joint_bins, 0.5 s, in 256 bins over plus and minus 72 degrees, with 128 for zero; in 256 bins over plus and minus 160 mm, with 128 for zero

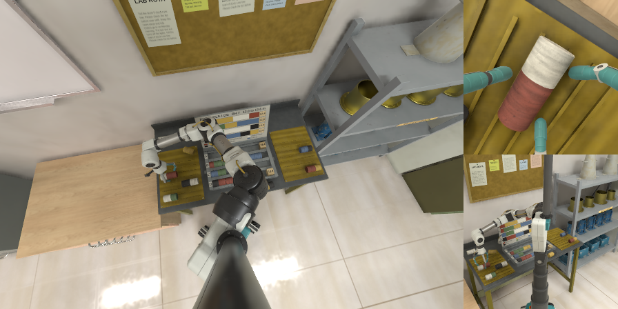R joints 64 29 -86 76 -110 76 -87, 541 -86 30, -1 0 -100, 71 -71 0, 75, tips 0 -44 199, 38 22 199, -38 22 199. Torso joints 510. Base. Head -57 68. Camera 9 -55 1182, 20 -31 -93, -84 -55 0

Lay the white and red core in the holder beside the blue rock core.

128 128 128 127 128 128 128 99 128 132 128 124 126 128 132 125 128 128 128 128 128 128 128
